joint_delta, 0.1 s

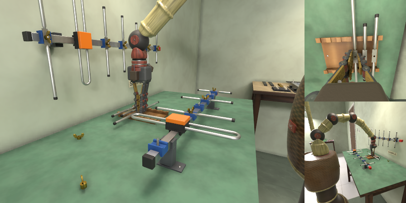R joints -5 47 27 59 0 46 -79, 755 56 35, 1 -1 -100, 99 -10 1, 13. Torso joints 266. Base. Camera 428 668 246, 39 -88 -26, -92 -40 0

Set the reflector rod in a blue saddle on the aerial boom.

R500495500503500502500496 B500500500
